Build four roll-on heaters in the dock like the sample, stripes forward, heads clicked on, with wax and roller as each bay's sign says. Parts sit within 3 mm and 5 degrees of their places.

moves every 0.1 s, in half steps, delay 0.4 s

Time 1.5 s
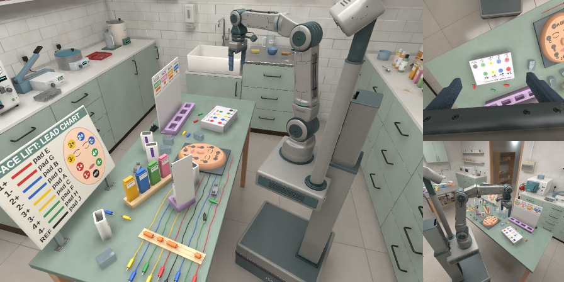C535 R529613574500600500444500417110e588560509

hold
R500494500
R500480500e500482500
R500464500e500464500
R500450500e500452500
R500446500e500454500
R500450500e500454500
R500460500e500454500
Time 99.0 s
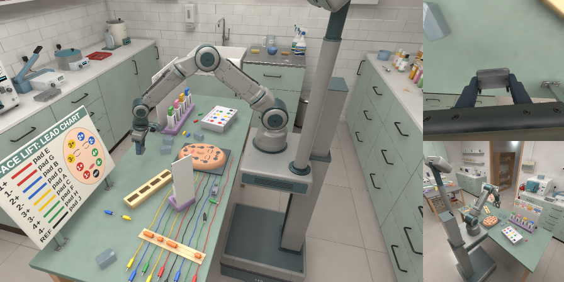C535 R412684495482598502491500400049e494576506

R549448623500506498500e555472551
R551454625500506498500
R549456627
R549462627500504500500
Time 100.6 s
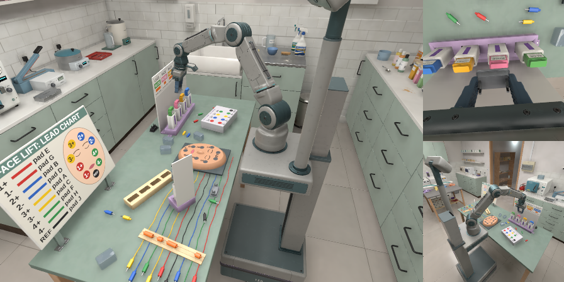C535 R448653596483598504476500403049e526566546

hold
R498502500
hold
hold
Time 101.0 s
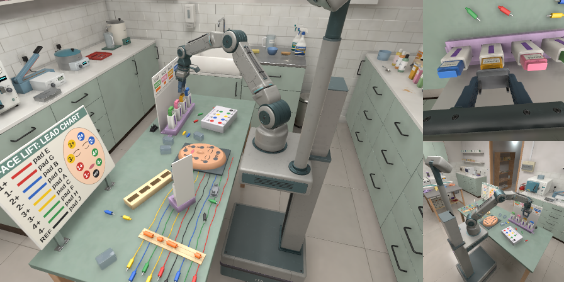C535 R449662612483599504474499403049e523576555

hold
R500508500
R500518500e502508510
R500526500
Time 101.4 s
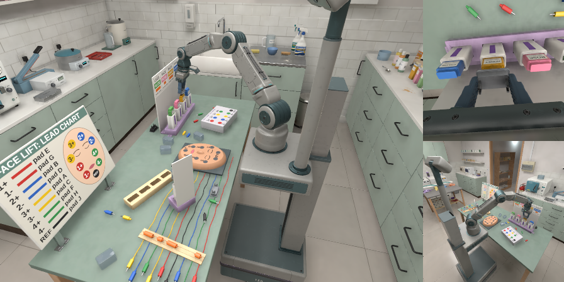C535 R449663612483598504474500403049e522577556

R502524500
R502522500
R500522500
R500526500
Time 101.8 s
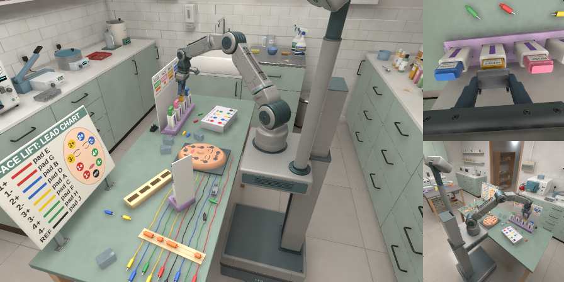C535 R449665612483598504474500403049e522577556

R500532500
R502530500
hold
R500516500
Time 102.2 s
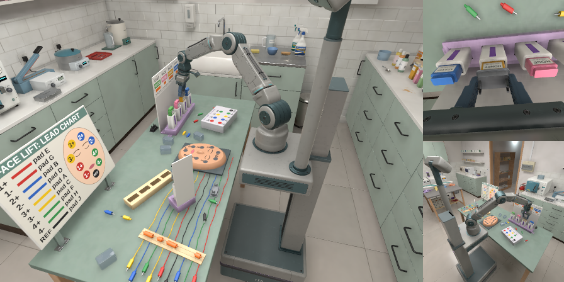C535 R449668612482598505474500403049e522578557

R500508500
R500500500
R500492500
hold
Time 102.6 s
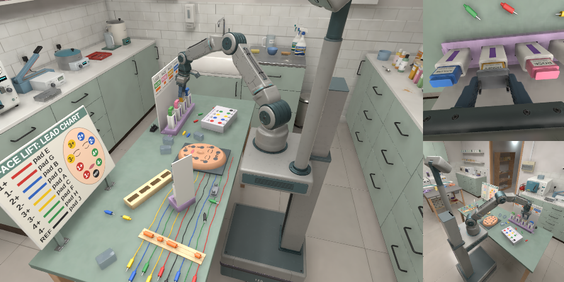C535 R449669612482598505474500403049e522579558

R500492500
hold
hold
hold
